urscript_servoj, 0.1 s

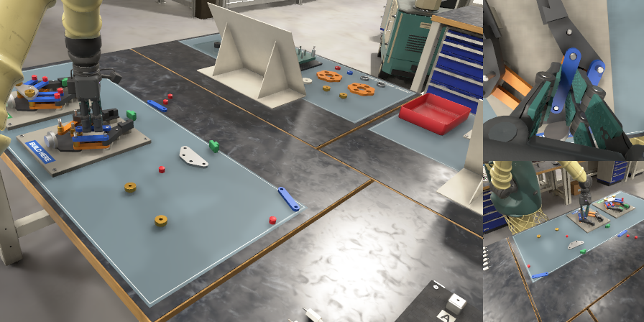R joints 140 4 24 107 -28 -40 99, 699 -43 71, 0 0 -100, -86 -50 0, 17. Torso joints 561. Base. Camera -188 -677 648, 82 19 -54, 28 -95 9
servoj([2.4508, 0.0618, 0.4161, 1.8670, -0.4852, -0.7033, 1.7204])
rq_move(216)
set_torso([0.561])
set_base([0.000, 0.000, 0.0000])

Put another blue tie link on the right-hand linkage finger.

servoj([2.4458, 0.0583, 0.4122, 1.8705, -0.4864, -0.6922, 1.7217])
rq_move(254)
set_base([0.000, 0.000, 0.0001])
